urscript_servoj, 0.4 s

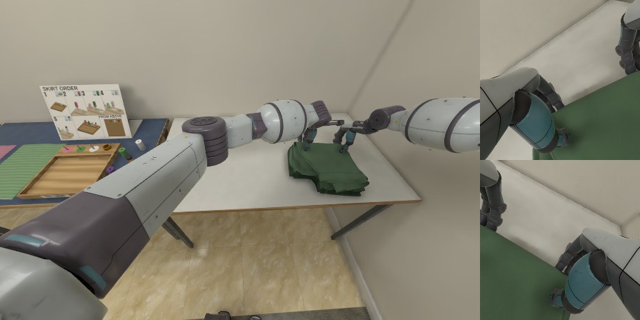R joints 116 52 -122 72 -83 34 -162, 845 -448 72, -15 7 -99, 99 6 -15, 40, tips 22 29 153, 29 89 155, 6 90 154. L joints 94 -5 -86 55 47 -69 71, 839 -267 73, -14 -9 -99, -99 -4 14, 40, tips 22 -30 153, 30 -89 155, 6 -91 154. Torso joints 482. Base. Camera 192 8 662, 65 7 -76, 11 -99 0
servoj([2.0161, 0.9112, -2.1279, 1.2593, -1.4484, 0.5897, -2.8203]) # right
rq_move(169) # right
set_thumb([0.022, 0.029, 0.153]) # right
set_index([0.029, 0.089, 0.155]) # right
set_middle([0.006, 0.090, 0.154]) # right
servoj([1.6485, -0.0854, -1.4998, 0.9682, 0.8124, -1.1960, 1.2408]) # left
rq_move(170) # left
set_thumb([0.022, -0.030, 0.153]) # left
set_index([0.030, -0.089, 0.155]) # left
set_middle([0.006, -0.091, 0.154]) # left
set_torso([0.482])
set_base([0.000, 0.000, 0.0000])

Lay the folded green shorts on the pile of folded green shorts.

servoj([2.0199, 0.9104, -2.1324, 1.2628, -1.4689, 0.5767, -2.7870]) # right
rq_move(95) # right
set_thumb([0.021, 0.010, 0.153]) # right
set_index([0.030, 0.104, 0.154]) # right
set_middle([0.006, 0.104, 0.154]) # right
servoj([1.6503, -0.0871, -1.5038, 0.9670, 0.7960, -1.1884, 1.2479]) # left
rq_move(79) # left
set_thumb([0.022, -0.002, 0.151]) # left
set_index([0.030, -0.104, 0.154]) # left
set_middle([0.006, -0.104, 0.154]) # left
set_base([0.000, 0.000, -0.0003])
